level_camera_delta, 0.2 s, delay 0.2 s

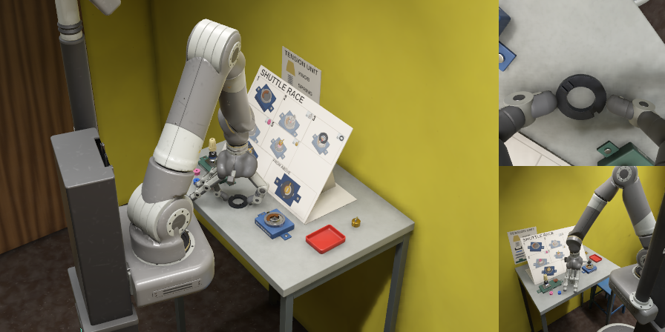R -38 1403 1729, 0 100 0, -97 0 23, 53, tips 0 -39 162, 30 125 157, 0 37 164, -30 125 157. Camera 2263, 0 60 80, 100 0 0

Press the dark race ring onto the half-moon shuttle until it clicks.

R500501500500500500493t500503499i500500500m500494497r500500500
